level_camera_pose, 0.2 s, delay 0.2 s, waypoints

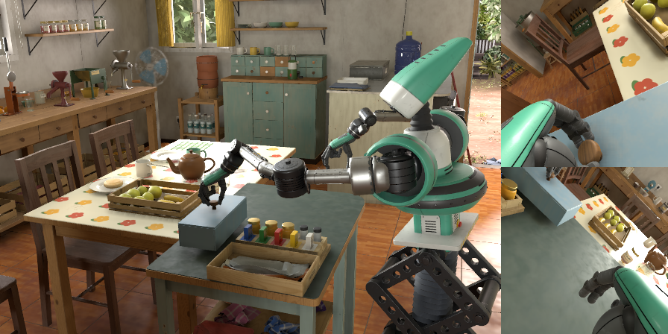R 325 599 1944, 0 100 1, -98 -1 18, 62, tips 15 9 124, 24 85 126, 6 85 126, -10 40 66, -21 39 60. L -146 658 1747, 1 100 0, 100 -1 -10, 22, tips 16 -27 124, 24 -65 125, 6 -64 125, -10 -42 56, -22 -42 51. Base. Camera 1594, -1 29 96, 100 2 0
R581650736500600501402499518062t500500500i500500500m500500500r500500500l500500500 L463665687501600500600499490022t500500500i500500500m500500500r500500500l500500500 B500500500

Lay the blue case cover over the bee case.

L464662687501600500600499490008t504468488i498516494m500514493r500498499l501501501
